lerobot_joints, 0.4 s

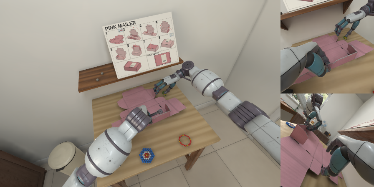R joints 87 27 -39 47 114 -85 -92, 894 -180 872, 9 52 -85, -8 86 51, 70, tips 22 13 153, 30 104 155, 6 103 154. L joints 80 35 -58 118 38 -83 75, 693 -4 887, -5 -31 -95, -100 -4 6, 0, tips 22 -46 152, 29 -64 153, 6 -64 153. Torso joints 411. Base. Camera 293 122 1551, 68 -16 -71, -33 -94 -11
{"right_j1.pos": 87.3, "right_j2.pos": 27.2, "right_j3.pos": -38.5, "right_j4.pos": 47.4, "right_j5.pos": 113.5, "right_j6.pos": -84.8, "right_j7.pos": -91.8, "right_grip.pos": 59, "right_thumb_x.pos": 21.8, "right_thumb_y.pos": 12.7, "right_thumb_z.pos": 153.0, "right_index_x.pos": 29.6, "right_index_y.pos": 103.5, "right_index_z.pos": 154.9, "right_middle_x.pos": 5.6, "right_middle_y.pos": 103.0, "right_middle_z.pos": 154.3, "left_j1.pos": 80.4, "left_j2.pos": 35.4, "left_j3.pos": -58.5, "left_j4.pos": 117.8, "left_j5.pos": 37.7, "left_j6.pos": -82.8, "left_j7.pos": 75.2, "left_grip.pos": 0, "left_thumb_x.pos": 21.7, "left_thumb_y.pos": -46.2, "left_thumb_z.pos": 151.7, "left_index_x.pos": 28.6, "left_index_y.pos": -63.8, "left_index_z.pos": 152.7, "left_middle_x.pos": 5.9, "left_middle_y.pos": -64.5, "left_middle_z.pos": 153.0, "t1.pos": 411.2, "forward.pos": 0.0, "left.pos": 0.0, "turn_left.pos": 0.0}

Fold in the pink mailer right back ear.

{"right_j1.pos": 86.7, "right_j2.pos": 24.9, "right_j3.pos": -40.5, "right_j4.pos": 41.9, "right_j5.pos": 113.2, "right_j6.pos": -84.2, "right_j7.pos": -97.1, "right_grip.pos": 59, "right_thumb_x.pos": 21.7, "right_thumb_y.pos": 12.7, "right_thumb_z.pos": 153.0, "right_index_x.pos": 29.6, "right_index_y.pos": 103.9, "right_index_z.pos": 154.9, "right_middle_x.pos": 5.6, "right_middle_y.pos": 102.2, "right_middle_z.pos": 154.2, "left_j1.pos": 81.5, "left_j2.pos": 35.1, "left_j3.pos": -57.6, "left_j4.pos": 117.8, "left_j5.pos": 39.3, "left_j6.pos": -84.0, "left_j7.pos": 74.7, "left_grip.pos": 0, "left_thumb_x.pos": 24.6, "left_thumb_y.pos": -70.5, "left_thumb_z.pos": 142.1, "left_index_x.pos": 28.9, "left_index_y.pos": -50.4, "left_index_z.pos": 146.3, "left_middle_x.pos": 6.7, "left_middle_y.pos": -57.3, "left_middle_z.pos": 149.5, "t1.pos": 411.7, "forward.pos": 0.0, "left.pos": 0.1, "turn_left.pos": 0.0}
